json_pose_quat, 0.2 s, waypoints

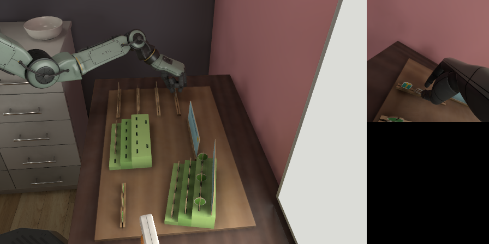R 771 -293 63, 9 -10 -99, 50 -86 13, 2, tips 20 41 149, 21 71 150, 8 52 90, -14 48 80. Base. Camera -143 -947 797, 65 43 -63, 58 -82 3
{"arm": {"position": [0.771, -0.293, 0.063], "rotation": [0.059, 0.963, 0.260, 0.030], "gripper": 0.002, "thumb": [0.020, 0.041, 0.149], "index": [0.021, 0.071, 0.150], "middle": [0.008, 0.052, 0.090], "ring": [-0.014, 0.048, 0.080]}, "base": [0.000, 0.000, 0.000]}

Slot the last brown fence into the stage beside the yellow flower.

{"arm": {"position": [0.775, -0.289, 0.051], "gripper": 0.000, "thumb": [0.020, 0.045, 0.149], "index": [0.022, 0.066, 0.150], "middle": [0.007, 0.052, 0.090]}}
